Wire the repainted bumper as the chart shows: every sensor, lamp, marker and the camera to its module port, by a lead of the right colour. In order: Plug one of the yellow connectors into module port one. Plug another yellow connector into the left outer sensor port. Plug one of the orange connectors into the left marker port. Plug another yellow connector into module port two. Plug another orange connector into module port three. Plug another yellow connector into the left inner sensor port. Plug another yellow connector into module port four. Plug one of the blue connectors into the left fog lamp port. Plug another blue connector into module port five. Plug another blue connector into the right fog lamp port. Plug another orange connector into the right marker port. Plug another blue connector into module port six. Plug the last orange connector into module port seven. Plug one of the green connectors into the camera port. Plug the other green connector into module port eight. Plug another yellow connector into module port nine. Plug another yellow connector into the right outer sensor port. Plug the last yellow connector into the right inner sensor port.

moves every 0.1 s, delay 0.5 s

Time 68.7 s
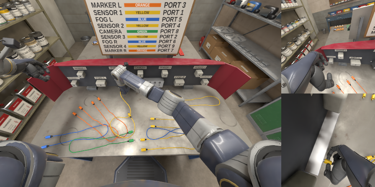C552 R463641370438569536573568496002t516535605i520558608m506546563r489543555l478542551e535592305 L391582338533593519551499414015t517474606i517432607m506457574r490460566l478461559e378579241 E500552

R503498499
R502499497
R502500497
R502499499
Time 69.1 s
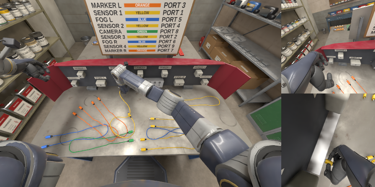C552 R463641371438569536573568496002t516536604i518558607m506546563r489543555l478542551e534591306 L391582338533593519551500414015t517474606i517432607m506457574r490460566l478461559e378579242 E500552

R502499502
hold
hold
hold
